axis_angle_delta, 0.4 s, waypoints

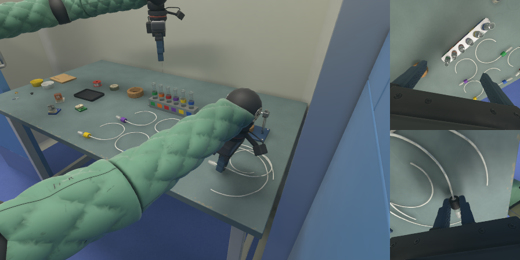R 961 46 34, -16 10 -98, -63 -78 3, 19. L 788 479 245, 0 0 -100, 0 -100 0, 110. Camera 840 -435 495, 7 82 -56, 100 -9 -1

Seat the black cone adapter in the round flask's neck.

right position: -3.8 5.7 2.5; rotation: 0.37 -0.41 -0.84 15.7; gripper: 0.0
left position: -0.1 0.0 0.1; rotation: 0.66 -0.74 0.13 0.1
